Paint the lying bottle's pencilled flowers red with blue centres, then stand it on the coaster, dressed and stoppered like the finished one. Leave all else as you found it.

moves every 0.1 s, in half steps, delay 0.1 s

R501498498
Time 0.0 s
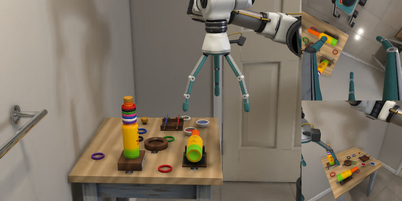C518 R543599537500600500484500401175t500404700i583548700m417548700e545539628

R502498501500498500500t500506500i495497500m505497500
R501498508500496500500t500512500i490494500m510494500
R498500520500492500500t500512500i490494500m510494500
R495504533500488500500t500511500i491495500m509495500
R493512547500482500500t500511500i490495500m510495500
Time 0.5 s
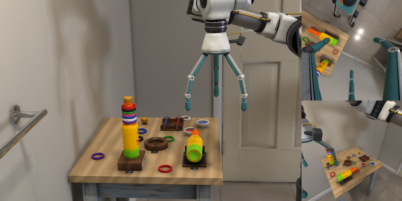C518 R543599539500600500486500401156t500416700i573542700m427542700e545539630

R491520562500476500500t500511500i491495500m509495500
R489526579500470500500t500511500i491495500m509495500
R487532590502466501500t500511500i491494500m509494500
R485536599502462501500t500511500i491494500m509494500
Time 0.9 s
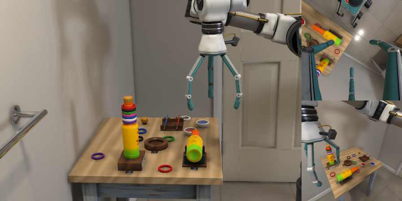C518 R541601548500600499497499400129t500430700i562536700m438536700e543543639

R485538602502460501500t500511500i490494500m510494500
R484538603501460498500t500511500i490495500m510495500
R484536603501460498500t500511500i490495500m510495500e514540600
R482536602501462498500t500512500i490494500m510494500e519538599
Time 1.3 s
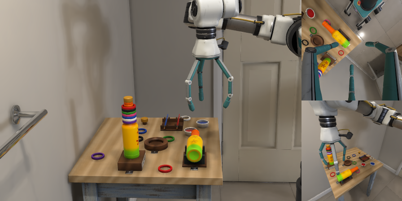C518 R538607564500600499519500402099t500445700i549528700m451528700e543550654

R485536602502460501500t500512500i490494500m510494500
R485538602502460501500t500512500i490494500m510494500
R485538602502460501500t500512500i489494500m511494500
R484538600501460498500t500512500i489494500m511494500
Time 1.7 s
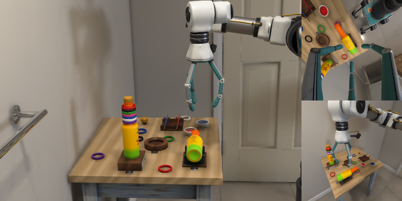C518 R535613580500600499540500408069t500461700i536521700m464521700e547556670

R484538600501462498500t500506500i489494500m511494500
R484538600500460500500t500506500i495497500m505497500
R485538602502460501500i495497500m505497500
R484536603502460501500t500506498i495497498m505497498
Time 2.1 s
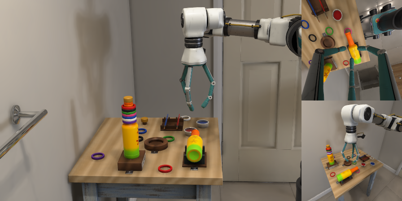C518 R532620597501600499559499419042t500472700i524514700m476514700e553563685

R484536603502460501500t500510497i487492496m513492496
R482536602502460501500t500499500i500499500m500499500
R484538600502460501500t500496502i504502502m496502502e563524574
R484538600503460500500
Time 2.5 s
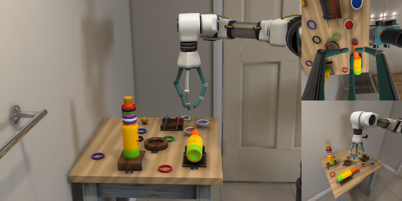C518 R529626614500600499575500434023t500481698i515508697m485508697e562569698

R484538600501462498500
R482536602500462500500
R484536603500460500500
R484536603502460501500
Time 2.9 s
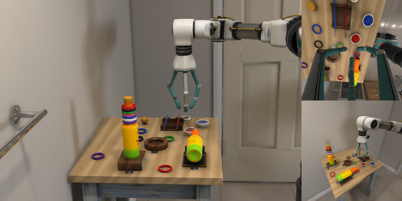C518 R526632630500600500588499452036t500475700i521512700m479512700e571572709

R485536602502460501500
R486538594502462501500
R487540587502466501500
R489540573502472501500
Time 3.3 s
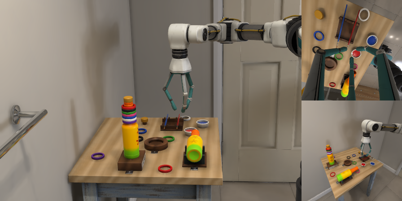C518 R523639647500600500596500472036t500475700i521512700m479512700e582575717

R491536556502478501500
R494532537502484501500
R497526521e515504508
R499520510
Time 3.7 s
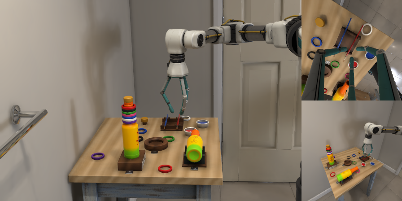C518 R521645657500600500599500485036t500475700i521512700m479512700e588578720

R500512503500498500500
hold
hold
hold
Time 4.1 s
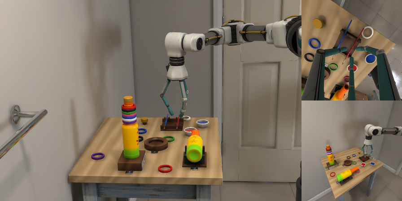C518 R521648659500600500599500488036t500475700i521512700m479512700e589578721

R501498498
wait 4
R503496497
R504494495
hold
hold
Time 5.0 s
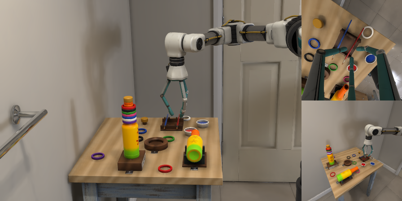C518 R521648659500600500599500488036t500475700i521512700m479512700e589578721

hold
R500498497
R498506499
R498514499
R499528502500498500500
R499536502
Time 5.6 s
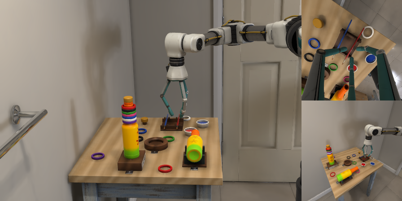C518 R521649659500600500599500488036t500475700i521512700m479512700e589578721

R499536502
R500528500
R501516498
R501508498
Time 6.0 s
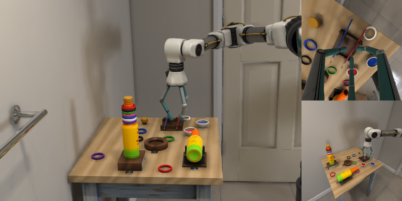C518 R521654659500600500599500489036t500475700i521512700m479512700e589581721

hold
hold
hold
R503498497
hold
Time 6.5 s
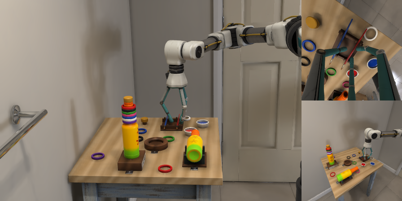C518 R521656659500600500599500489036t500475700i521512700m479512700e589581720

hold
Rt500506501i494497500m506497500
hold
Rt500507500
Rt500509499
Rt500509499
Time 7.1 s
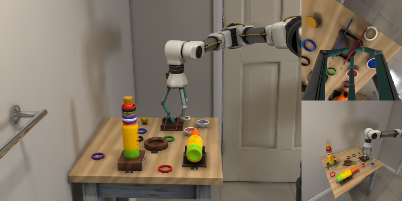C518 R521656659500600500599500489023t500482701i516509700m484509700e589581721

Rt500509499
Rt500507499
Rt500507499
Rt500509498
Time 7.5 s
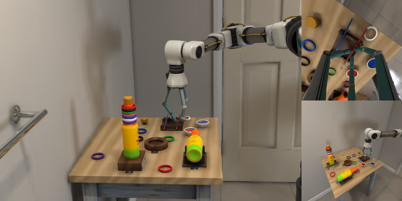C518 R521656659500600500599500489016t500492700i515509700m485509700e589581721

Rt500511496i500498499m500498499
Rt500511495i500496499m499496499
Ri500493498m500493498
Rt500508496i500491498m500490498
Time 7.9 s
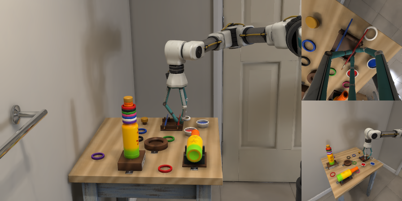C518 R521656659500600500599500489015t500496699i515511700m484512700e589581721

Ri500489498m500489498
R501498498
R501502498
hold
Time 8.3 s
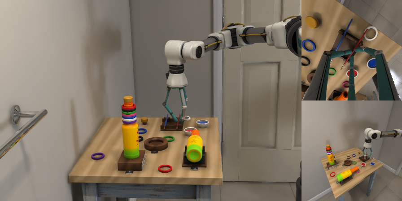C518 R521656659500600500599500489015t500494699i516509699m484509699e589581721

R501502498
hold
hold
hold
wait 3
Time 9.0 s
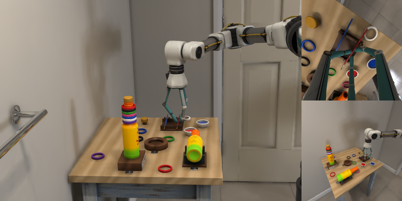C518 R521656659500600500599500489015t500494699i515508699m484508699e589582721

R501488498
R504474495500502500500
R509458487504516495500
R520450475511532488500
R530454463517550480500
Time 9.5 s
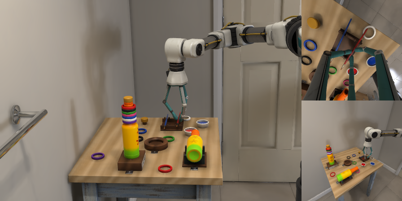C518 R521652659501600500599499485015t500494699i516508699m484508699e589581721

R537462455523560477500
R541470453525566474500e435480456
R542474452525570474500e436454457
R542476455525570474500e442430460
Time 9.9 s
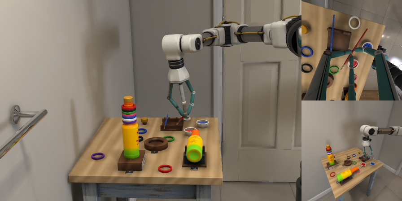C518 R528647653515598509588491454015t500494699i516508699m484508699e580578715

R542474455525572474500e446430458
R542474455524572473500e453430459
R542474455524572473500e459446459
R543476458524570473500e467460465
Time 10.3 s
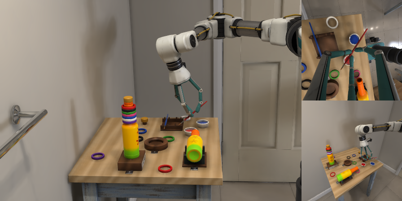C518 R536643646533593513562489422015t500494699i516508699m484508699e570568708

R543478458524570473500
R543482460524568473500
R539486462524564476500
R532498470519552482500
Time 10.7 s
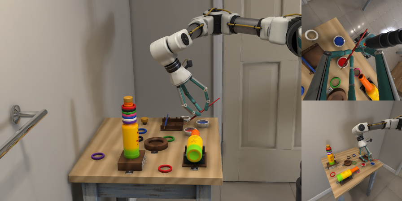C518 R544639639551586509527494404015t500494699i516508699m484508699e566562703

R523510477513536485500
R515514486507522492500
hold
hold
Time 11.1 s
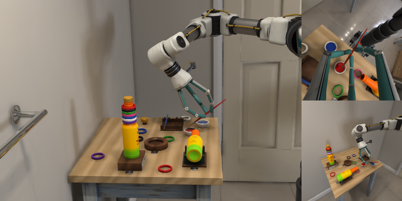C518 R547640636558581504506500400015t500494699i516508699m484508699e564563701

R501498498500500500500
R501498498
hold
R503502500
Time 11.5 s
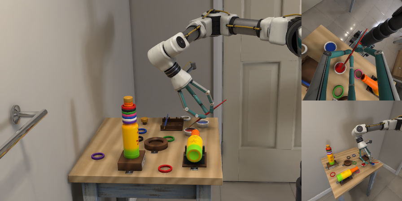C518 R548641636559581503506500400015t500494699i516508699m484508699e564563701

R503506503
R502516504
R502524507
R502528504e502512501
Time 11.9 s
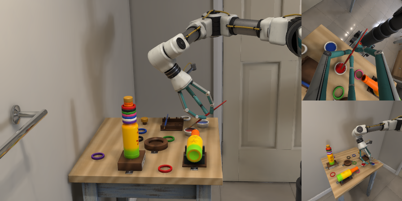C518 R548642636559581503506500400015t500494699i516508699m484508699e564564701

R502526501
R501518498
hold
hold
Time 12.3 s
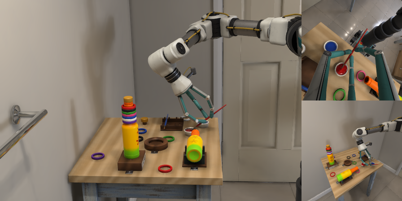C518 R548646637559581503506500400015t500494699i516508699m484508699e564566701

hold
R501492498
R501480498
R500462494500496500500
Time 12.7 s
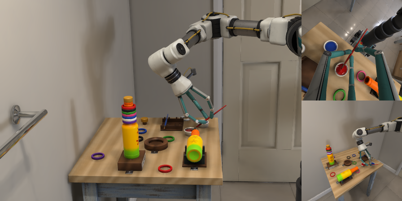C518 R548646637559581503506500400015t500494699i516508699m484508699e564566701

R496444486500486500500
R488440471500470500500e469454459
R480448453500450500500e447426421
R476460442501436498500e435420395
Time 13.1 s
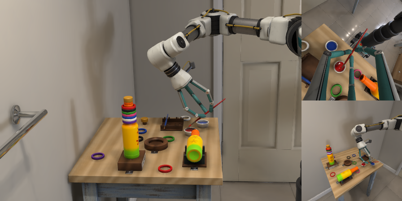C518 R547639635558581508515500401015t500494699i516508699m484508699e563562699

R473468434501426498500e435410374
R473472434502424501500e446412370
R475474435502424501500e458420375
R476474436502424501500e470428383
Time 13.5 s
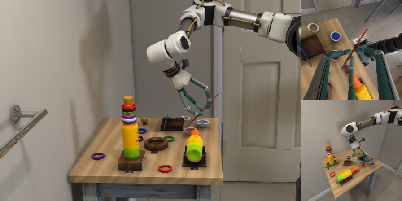C518 R542634627550581531552500415015t500494699i516508699m484508699e553548681

R478474438500424500500e477442390
R476474439500422500500
R476472439500424500500e495446405
R478476441500424500500e496460417
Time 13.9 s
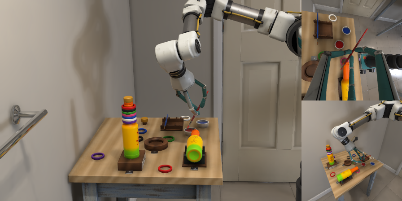C518 R536630618533581549583500444015t500494699i516508699m484508699e548538662

R479480442499428502500e504448416
R484490449499438502500e507458432
R489502464499454502500
R493510478500472500500
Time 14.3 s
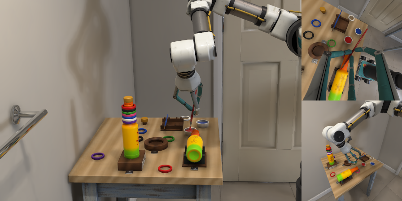C518 R532627610512581557598500479015t500494699i516508699m484508699e549530649

R496512489500486500500
R498508496500494500500
hold
R503500497
